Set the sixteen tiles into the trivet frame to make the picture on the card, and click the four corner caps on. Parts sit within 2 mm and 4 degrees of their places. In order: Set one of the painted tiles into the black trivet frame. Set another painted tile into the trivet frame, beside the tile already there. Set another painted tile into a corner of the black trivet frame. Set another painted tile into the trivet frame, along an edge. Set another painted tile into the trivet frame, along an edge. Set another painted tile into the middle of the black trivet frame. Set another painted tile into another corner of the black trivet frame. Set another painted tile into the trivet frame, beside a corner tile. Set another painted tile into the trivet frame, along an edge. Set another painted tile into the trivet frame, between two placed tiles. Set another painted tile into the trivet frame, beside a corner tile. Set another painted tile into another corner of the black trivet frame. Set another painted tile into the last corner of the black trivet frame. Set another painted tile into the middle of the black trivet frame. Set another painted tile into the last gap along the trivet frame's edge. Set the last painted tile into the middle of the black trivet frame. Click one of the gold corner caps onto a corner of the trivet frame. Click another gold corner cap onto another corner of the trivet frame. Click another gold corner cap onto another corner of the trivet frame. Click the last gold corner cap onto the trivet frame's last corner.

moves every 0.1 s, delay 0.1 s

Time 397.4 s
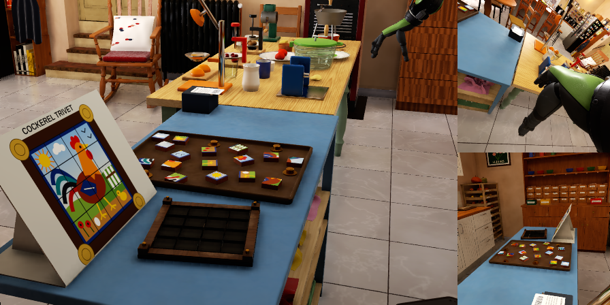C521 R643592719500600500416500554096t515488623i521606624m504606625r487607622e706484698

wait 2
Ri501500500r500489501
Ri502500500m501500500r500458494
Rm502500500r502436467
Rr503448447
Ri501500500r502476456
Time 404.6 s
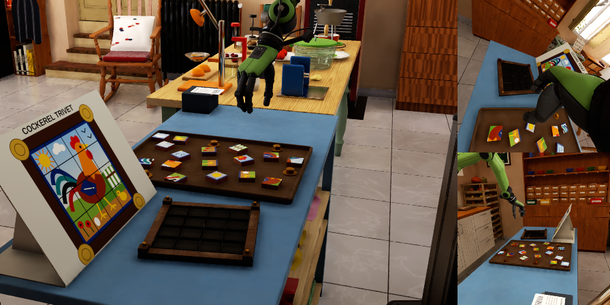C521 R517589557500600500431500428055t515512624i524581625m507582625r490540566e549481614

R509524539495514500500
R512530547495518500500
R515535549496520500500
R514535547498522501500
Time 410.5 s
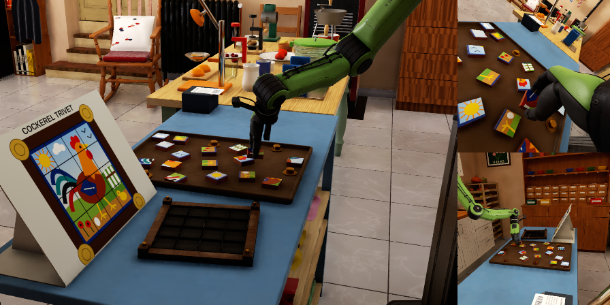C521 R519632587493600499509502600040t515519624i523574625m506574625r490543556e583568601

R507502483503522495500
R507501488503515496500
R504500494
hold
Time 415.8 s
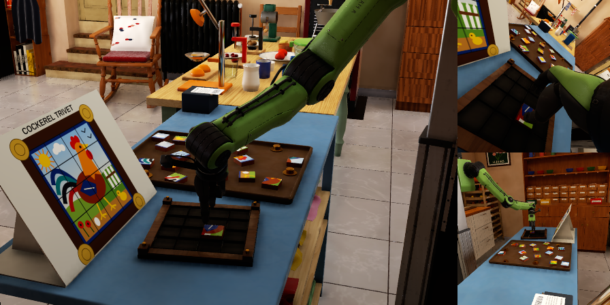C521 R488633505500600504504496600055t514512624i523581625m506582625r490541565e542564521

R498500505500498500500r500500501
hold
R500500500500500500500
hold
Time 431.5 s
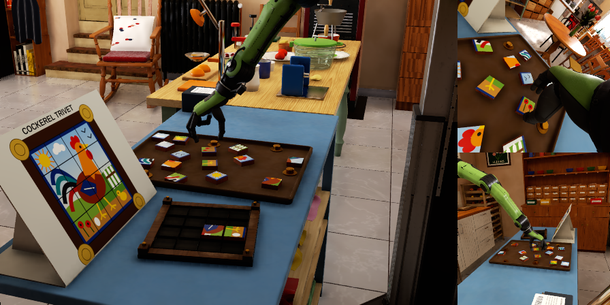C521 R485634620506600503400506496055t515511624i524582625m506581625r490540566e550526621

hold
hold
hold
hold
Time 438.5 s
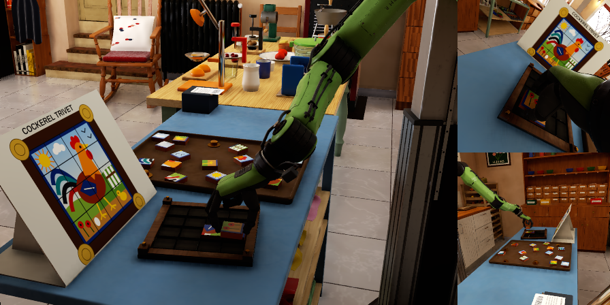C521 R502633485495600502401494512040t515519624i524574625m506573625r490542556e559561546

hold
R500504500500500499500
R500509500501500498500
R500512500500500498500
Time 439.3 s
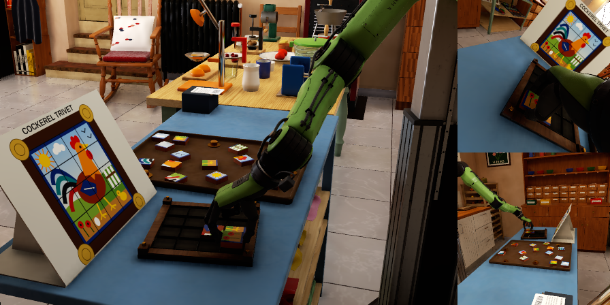C521 R502639485498600502401498512040t514518624i524573625m506573625r490543556e561562542

R500505500499500499500
R500503500
hold
Rt503512498
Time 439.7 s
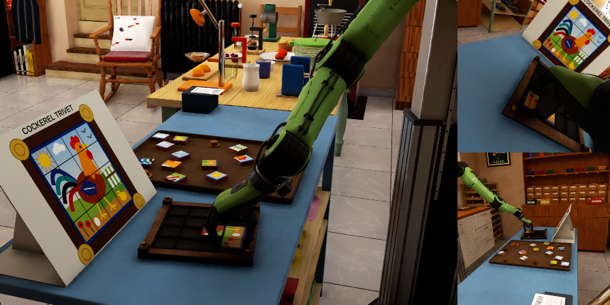C521 R502642485500600501401500512040t514518624i524573626m506573625r490543556e562562540

hold
Rt502509499i500496499m500496499
Rt501503500i500499500m500498500
R500502501t500499500i500501500m500501500
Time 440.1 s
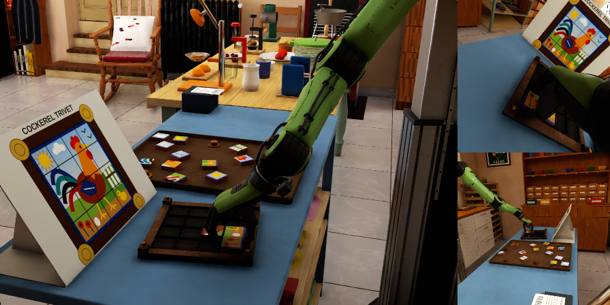C521 R502642485500600501401500512040t514519624i524573625m506574625r490543556e562562539

Rt500497500i500502500m500502500
Rt501496500i500503500m500503500
R500500503t501494501i500504500m500504500
R500497503501500501500t503492501i500507500m500506500r500498504
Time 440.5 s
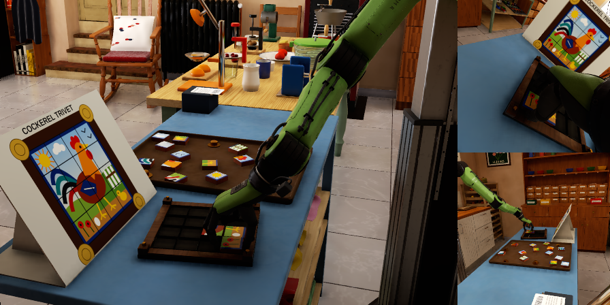C521 R502642485500600501401500512044t512518624i524576626m506577625r490543556e562562539

R500482503502501503500t503491501i500505500r500499505
R499469503502500505500t502495500r500500506
R493474509500494507500t500500499r500499506
R488488518498486508500
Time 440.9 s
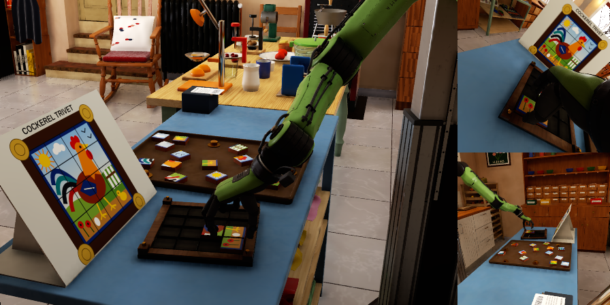C521 R501634485495600502401495511057t515509625i524582626m506582625r490542561e560561544

R486496526498478508500t500502500r500498504
R489497530498472507500
R495497533500469505500r500500501
R501497535502468502500
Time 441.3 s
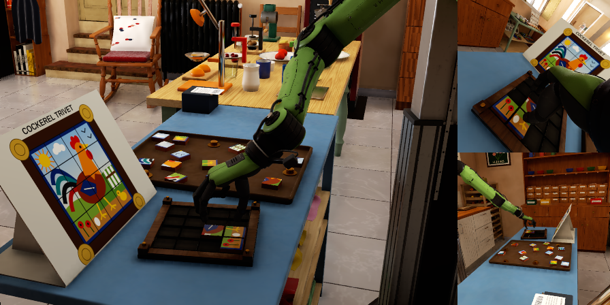C521 R496631497484599496404483477055t515511625i524582626m506582625r490540566e553555563

R505499536504469499500
R507501537506471496500
R506503539507473494500
R506504542507476492500
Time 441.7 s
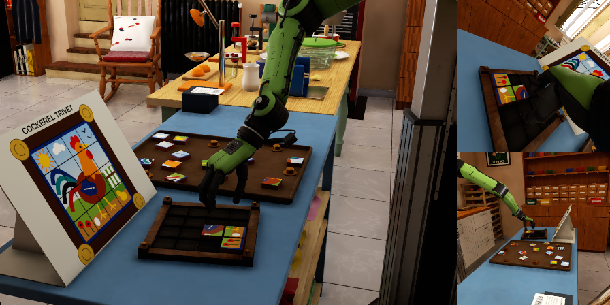C521 R498631512488599497423488437055t515512625i524582626m506582625r490540566e543538579

R506505547507480490500
R506504550507483488500
R506503546506487489500
R506501537505491491500
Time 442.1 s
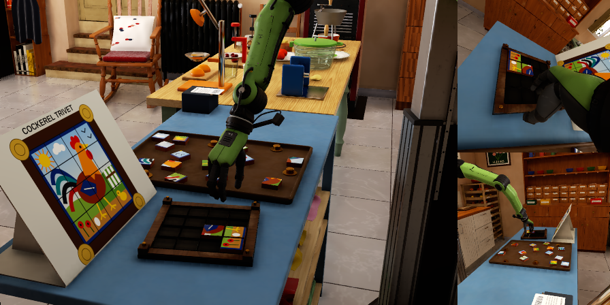C521 R501633532502600505444505417055t515512625i524582626m506582625r490540566e538525583

R504500521
R502499508501499498500
hold
hold
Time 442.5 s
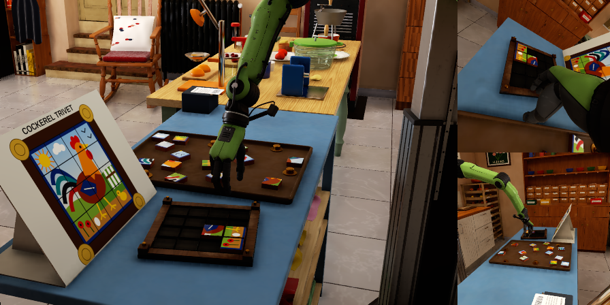C521 R502634540508599508449512415055t515512625i524582626m506582625r490540566e538522584

B499500499
R500500500 B492500494
B479500485
B465501473
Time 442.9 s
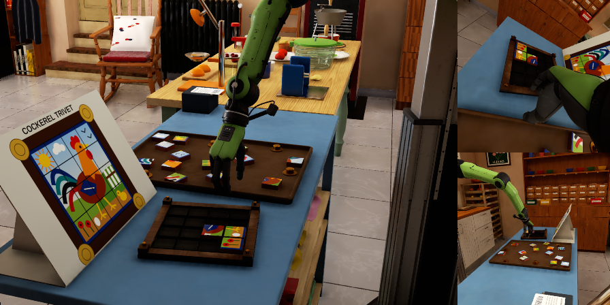C521 R502634542508599509449512415055t515512625i524582626m506582625r490540566e538522585

B453502461
R500499506 B444503455
B439503455
B439503456
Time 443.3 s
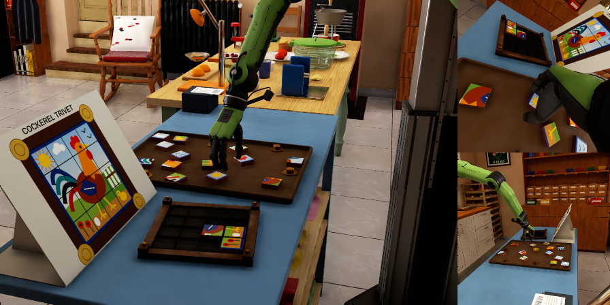C521 R501634575509599508441512420055t515512625i524582626m506582625r490540566e541522615

B444502460
B453502466
B465501474
B479501484
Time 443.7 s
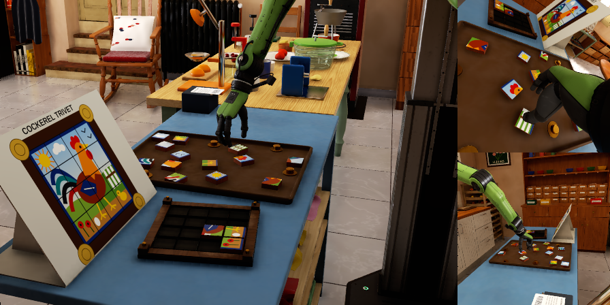C521 R506634621510599506431511429055t515512625i524582626m506582625r490540566e549522652

R500500495
hold
hold
hold
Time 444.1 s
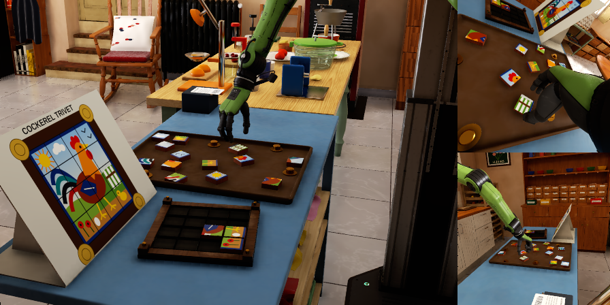C521 R506634626510599506430511430055t515512625i524582626m506582625r490540566e552522661

hold
hold
hold
hold
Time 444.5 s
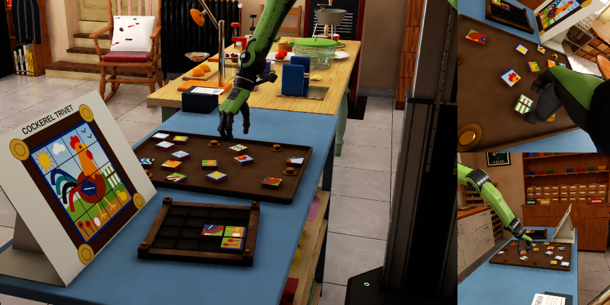C521 R507634627510599506430511430055t515512625i524582626m506582625r490540566e552522661

hold
hold
R502507502498498503500
R503516503496496505500
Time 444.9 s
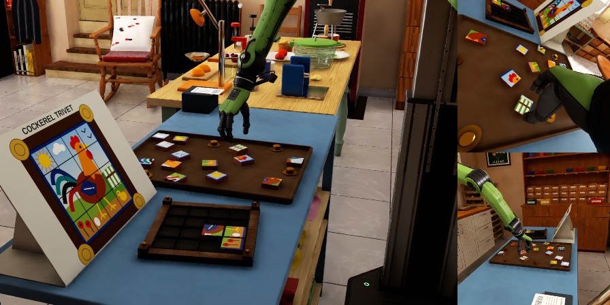C521 R506634626510599506430511429055t515512625i524582626m506582625r490540566e552522661

R503520502496498506500
R501519501497501505500
R500516500498503504500
R500512500499503502500
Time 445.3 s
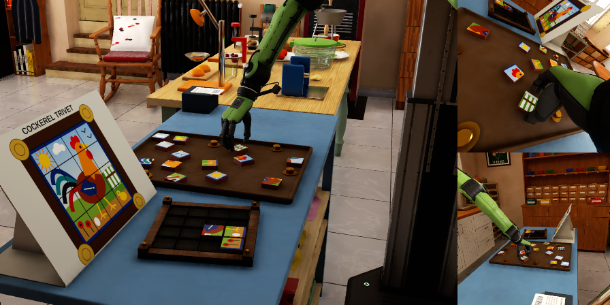C521 R507642627502600501430502428055t515512625i524582626m506582625r490540566e559533663

hold
R500502500
R500500500500500500500
hold
Rt500504500i500496500m500496500
Ri500495500m500495500
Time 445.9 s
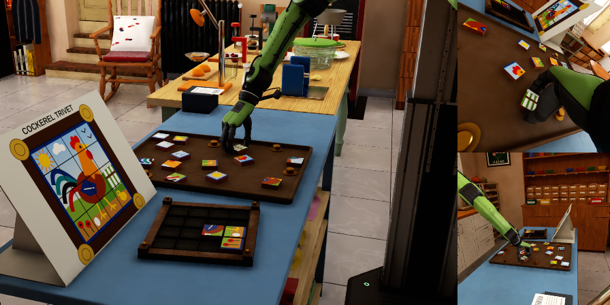C521 R507644627501600500429501430055t515512625i524582626m506582625r490540566e561537663

Rt500505500i500495500
Rt500504500i500494500m500495500
Rt500504500i500494500m500495500
Rt500504500i500494500m500495500
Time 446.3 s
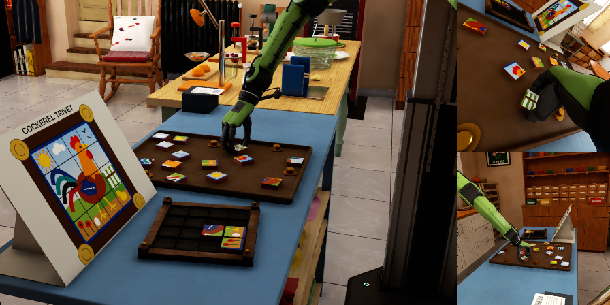C521 R507644627501600500429501430045t515516625i524576626m506577625r490540566e561537663

Rt500499500i499499500m500495500
Rt500503499i499498499m500499499
Rt500508499i499496499m500498499r500500499
Rt501514498i500494499m500497499r500500497
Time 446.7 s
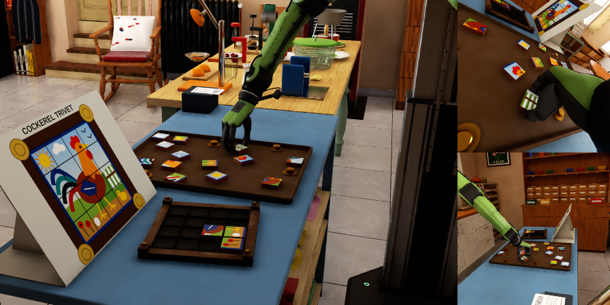C521 R507644627501600500429501430042t515516625i524573626m506573626r490540566e561537663

R500496500500500499500m500496499
R499477500503499495500i499493499m500495499r500500497
R497462497506499491500i499492499m500494499r500500497
R493471484504501495500
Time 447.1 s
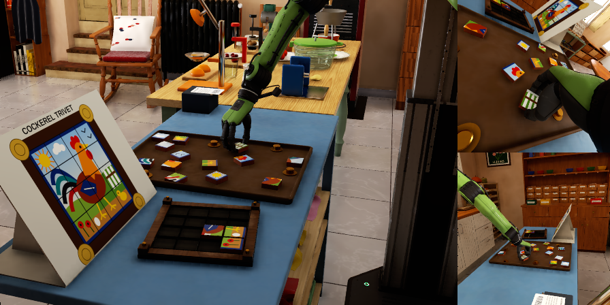C521 R507643627502600500429502430040t515518624i524573626m506573625r490540563e558532663

R487488472500505503500t501512498r500500497
R480495461497510510500
R476495454495514514500r500501497
R475495452494519514500
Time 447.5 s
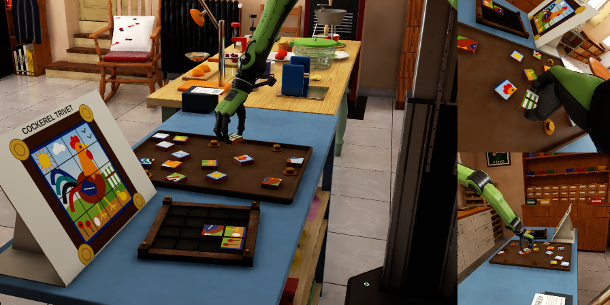C521 R501632617502600503424504435040t515518624i524572626m506573625r490540559e552525659

R474497454494524513500
R475499457494527510500m500495498r500501498
R476500460495529507500
R478501463496530503500
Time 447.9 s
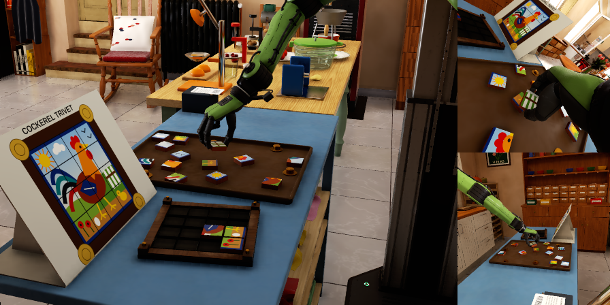C521 R490631598484599497408484463040t515518624i524572626m506573625r490541557e556540653

R481501465497530500500
R488502466498530496500
R496502468500528493500
R504502472501523491500
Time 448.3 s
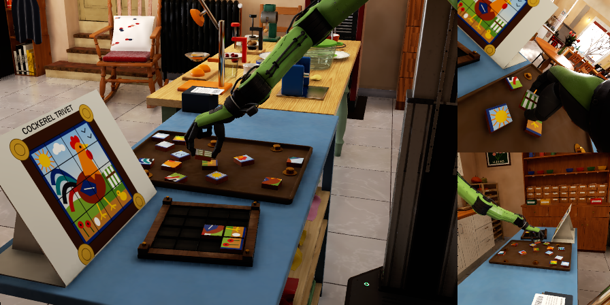C521 R482632583483599500402483506040t515518624i524572626m506573625r490542556e560556632

R508501477501517491500
R507500487500510495500
hold
R501500500500500500500
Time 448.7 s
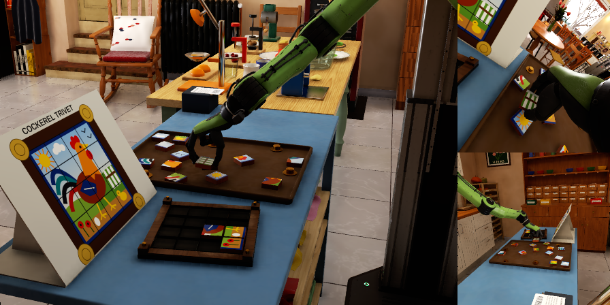C521 R485633574495600504405494532040t515518624i524572626m506573625r490542556e561559613

hold
hold
hold
hold
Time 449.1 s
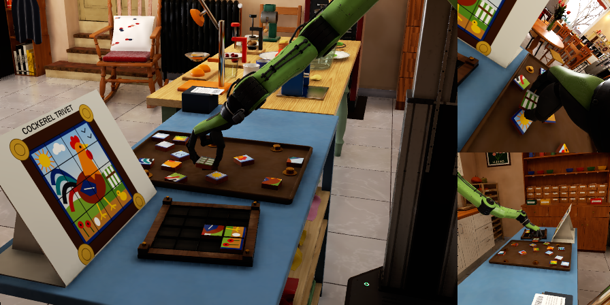C521 R485633574495600504405494532040t515518624i524572626m506573625r490542556e561559613

B503500505
B511500519
B521501536
R500500495 B530501546
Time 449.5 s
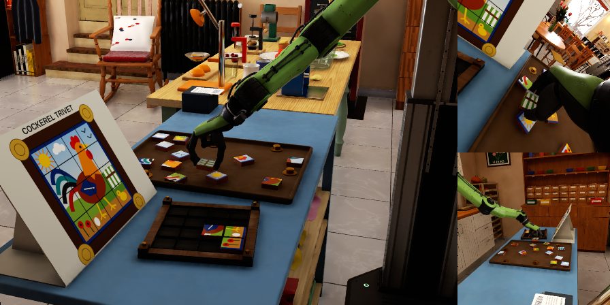C521 R485633571495600503405494530040t515518624i524572626m506573625r490542556e561559608

R501500494 B532501545
B529500540
R501499502500500500500 B520500529
R500498505 B509500512
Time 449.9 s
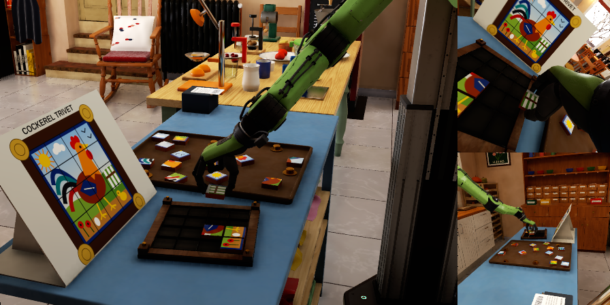C521 R492633531495600503401494516040t515518624i524572626m506573625r490542556e561559580

R499499505
hold
hold
hold
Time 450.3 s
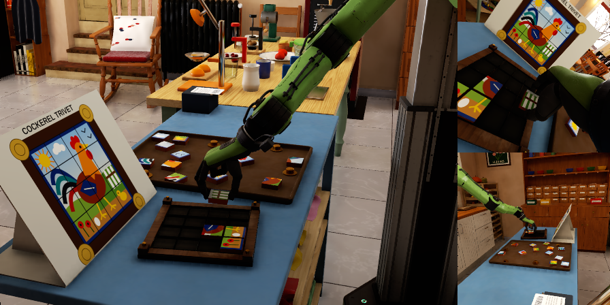C521 R494633524494600503401494513040t515518624i524572626m506573625r490542556e561559576

hold
hold
hold
R500499501
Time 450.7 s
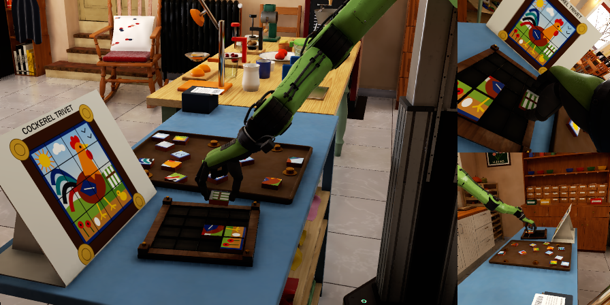C521 R495633522494600503401494512040t515518624i524572626m506573625r490542556e561559576

hold
hold
R500504500499500500500
R499509501497501499500
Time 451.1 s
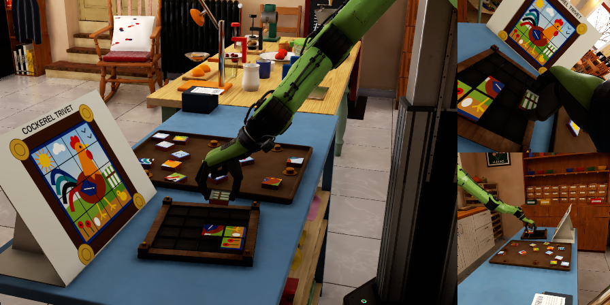C521 R495633522494600503401494512040t515518624i524572626m506573625r490542556e561559576

R499512501497501499500
R499513501498500498500
R499513500498500498500
R500511500
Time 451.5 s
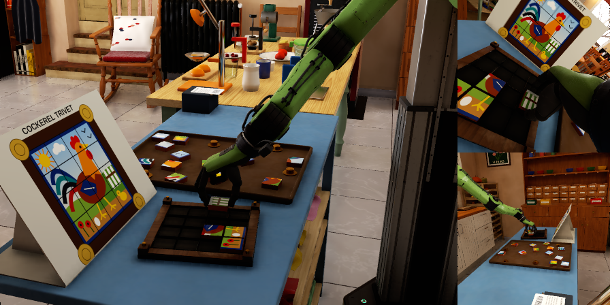C521 R494638523496600500401496513040t515518624i524572626m506573625r490542556e562559574

R500508500499500499500
R500505500500500499500
R500503500
R500501500500500500500
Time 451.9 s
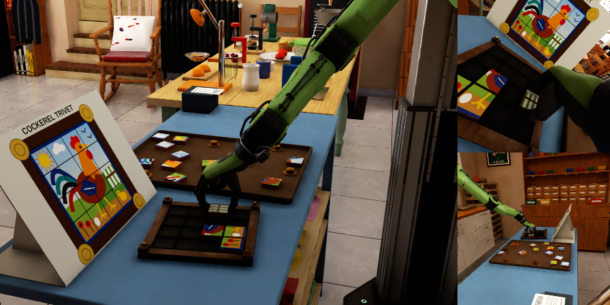C521 R494642523498600498401499513040t515518624i524572626m506573625r490542556e563559570

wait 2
Rt501509499i500495499m499496499r500501500
R500500500t500503500i500498500m500499500
Rt500499500i500501500m500501500r500499500
Rt500498500i500502500m500502500r500499500
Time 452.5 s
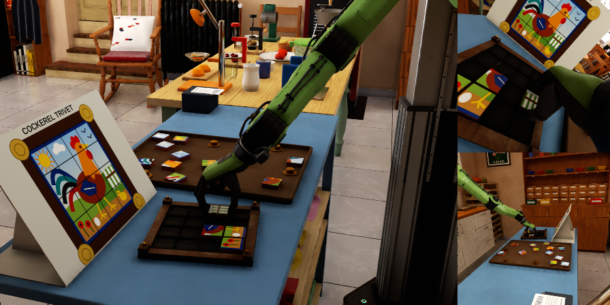C521 R494642523499600498401499513040t515517625i524572626m506573625r490543556e563559570

R501499500t500497500i500504500m500504500
R501495500t500496500i500504500m500504500
R500482500501501503500t500495500i500508500m500506500r500499504
R499470502502501505500t500497500m500505500r500499505
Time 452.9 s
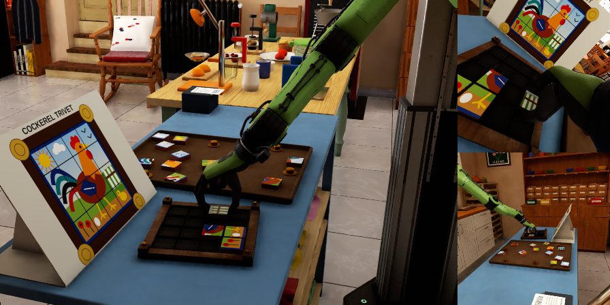C521 R494641523498600498401498514049t515513625i524577626m506577625r490542556e563559570

R494476513501499507500r500499505
R487490527500496508500i499501500r500499506
R483498541499492508500
R483497548499489509500r500500504
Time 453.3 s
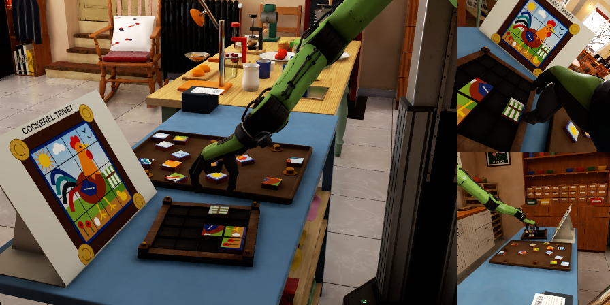C521 R490632530487599499401487510056t515511625i524582626m506582625r490540563e559558583

R487497553500487507500t500501500
R492498555502487504500
R495499556503488501500
R495500557503489499500
